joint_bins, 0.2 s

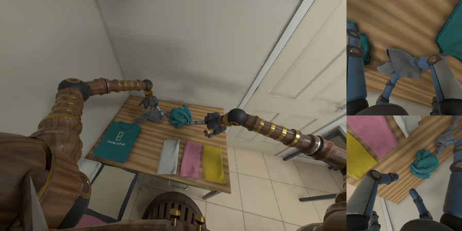R joints 60 73 -102 129 52 -66 64, 615 -121 1018, 38 32 -87, 90 10 43, 50, tips 0 -35 179, 146 0 158, 0 35 179, -144 0 160. L joints 43 86 -114 77 91 -66 13, 768 328 907, -1 0 -100, -93 38 1, 50, tips 0 35 179, 143 0 160, 0 -35 179, -146 0 157. Torso joints 432. Base. Head 11 49. Camera 115 15 1673, 64 12 -76, 18 -98 0

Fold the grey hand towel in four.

128 128 128 128 128 128 128 65 128 128 128 128 128 128 128 128 128 128 128 128 121 119 127 119 122 131 112 65 128 128 128 128 128 128 128 128 128 128 128 128 128 128 128 128 128 128
